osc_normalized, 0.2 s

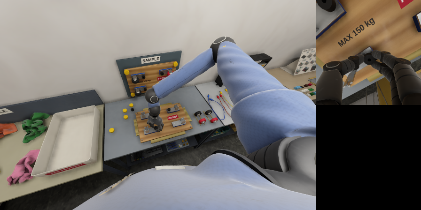R 511 -83 61, 1 0 -100, -57 -82 0, 16, tips 0 -21 176, 15 17 178, -15 19 177. Camera 131 -21 864, 59 -13 -79, -22 -98 0

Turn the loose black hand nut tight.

[0.004, -0.003, 0.000, 0.007, -0.006, -0.577, 0.98, 0.000, 0.000, 0.000, 0.000, 0.000, 0.000, 0.000, 0.000, 0.000]
